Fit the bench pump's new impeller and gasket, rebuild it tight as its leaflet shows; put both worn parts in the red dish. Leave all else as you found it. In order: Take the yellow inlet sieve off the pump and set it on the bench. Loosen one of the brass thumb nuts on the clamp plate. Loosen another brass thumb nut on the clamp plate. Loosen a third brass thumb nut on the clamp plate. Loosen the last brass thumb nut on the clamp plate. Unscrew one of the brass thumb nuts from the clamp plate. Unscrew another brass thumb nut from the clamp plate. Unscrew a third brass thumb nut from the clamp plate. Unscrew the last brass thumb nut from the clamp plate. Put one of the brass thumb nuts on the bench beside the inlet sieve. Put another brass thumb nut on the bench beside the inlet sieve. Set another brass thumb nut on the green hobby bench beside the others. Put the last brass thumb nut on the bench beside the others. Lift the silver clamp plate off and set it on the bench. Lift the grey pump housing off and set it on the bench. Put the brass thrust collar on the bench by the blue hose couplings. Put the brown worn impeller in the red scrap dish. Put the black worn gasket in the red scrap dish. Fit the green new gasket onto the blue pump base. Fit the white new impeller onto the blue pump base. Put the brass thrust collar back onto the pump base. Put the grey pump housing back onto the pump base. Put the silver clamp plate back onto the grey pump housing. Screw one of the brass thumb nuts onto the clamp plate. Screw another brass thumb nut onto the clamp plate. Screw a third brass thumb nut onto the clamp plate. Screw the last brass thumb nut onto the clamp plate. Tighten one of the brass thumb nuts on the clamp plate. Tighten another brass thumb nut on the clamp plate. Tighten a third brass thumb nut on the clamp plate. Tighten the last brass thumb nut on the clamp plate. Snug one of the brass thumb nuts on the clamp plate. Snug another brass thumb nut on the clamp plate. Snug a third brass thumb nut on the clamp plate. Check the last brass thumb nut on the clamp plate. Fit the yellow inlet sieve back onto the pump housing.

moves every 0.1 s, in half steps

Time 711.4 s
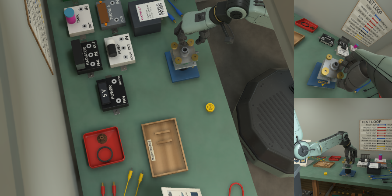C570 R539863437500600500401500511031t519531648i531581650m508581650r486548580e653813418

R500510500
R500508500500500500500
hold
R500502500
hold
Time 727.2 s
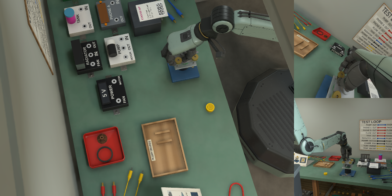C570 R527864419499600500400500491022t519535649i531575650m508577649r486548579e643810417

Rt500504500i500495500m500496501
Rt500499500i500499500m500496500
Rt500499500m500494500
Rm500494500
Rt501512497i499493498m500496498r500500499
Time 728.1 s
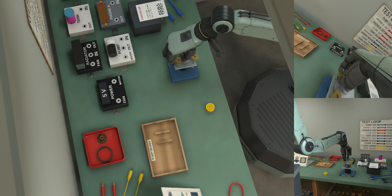C570 R527864419499600500400499492014t519539648i531572650m508572650r486548576e643810417

Rr500500497
Rr500500497
Ri498487495r500501497
Rr500501497
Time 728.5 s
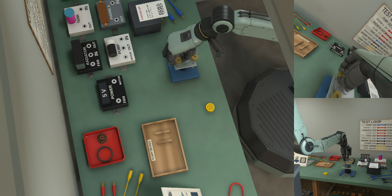C570 R527864419499600500400499491015t519538648i531572650m508572650r486549572e643810417

R500500498500506500500
R500500498500522500500t504524492r500501497
R500500498500538500500
R500500498500548500500t505527490i497486495m499487494r500501498
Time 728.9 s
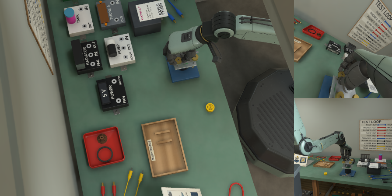C570 R527864419500600500401500512014t517539648i531571650m509573650r486550568e644810415

R498500500500552500500t507530488i497485494m499485492r500502499
R498500500502554500500t509533487i496484494m498482492
R500500500502552500500
R500500502500548500500t510532487m499483492
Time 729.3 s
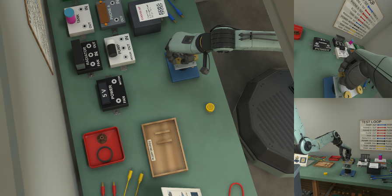C570 R527865418499600500413499550012t514540648i531569649m507572650r486552568e643810412

R500500504500536498500t512532487
R500498504500518498500
hold
hold
R502500500t509520494i498491497m499490496
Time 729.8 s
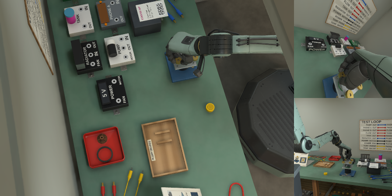C570 R527865418500600500420500560012t514540648i531569649m508572650r486552568e640809410

R500500500t501503499i500498499m500498499
R500500500t500499500i500501500m501500500
R500500500500502500500m500501500
Rt501500500i499501500
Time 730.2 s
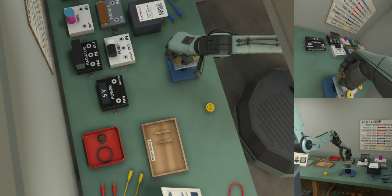C570 R527865418500600500420500560016t513537648i531571649m508574650r486552568e640809410

Rt501500500i499501500m500501500
Rt501497500i500504500m500504500
Rt504492500i500510500m500508499r500498505
Rt505493500i500511500m500509499r500497508
Rt504496500i500507500m500504500r500497508
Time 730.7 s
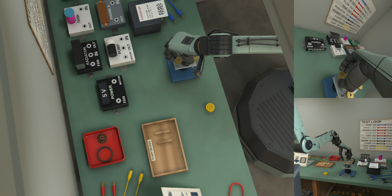C570 R527865418500600500420500560030t516531648i531580649m508581649r486550572e640809410

R500496500t503500501i500501501m500500501r500499506
R500478500m500498501r500500504
R502460500500498500500r500500503
R502454500500490500500
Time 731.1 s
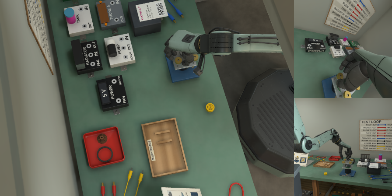C570 R527860418500600500420500560031t519531649i531581650m508581650r486549579e640809410

R500458504500478500500
R497470508500462498500
R497480512500448498500
R496486518500442500500
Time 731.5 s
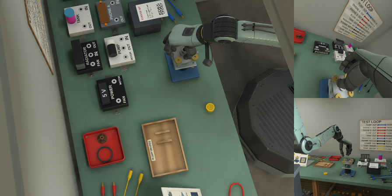C570 R527853419500600500409500541031t519531649i531581650m508581650r486548579e642810413

R496490520500442502500
R496494520498444502500
R496494520498444500500
R494496522500442500500
